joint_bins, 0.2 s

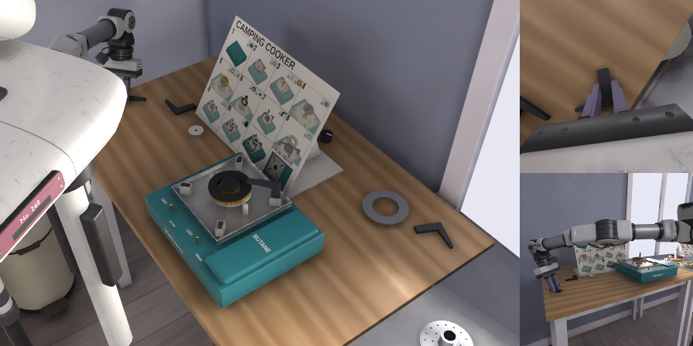R joints -43 91 110 42 72 100 -7, 793 257 15, -38 -6 -92, -16 99 0, 19. Torso joints 599. Base. Camera -363 -657 1089, 66 28 -70, 38 -93 -1

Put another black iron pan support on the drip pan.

127 130 127 130 127 130 127 0 128 128 128 128
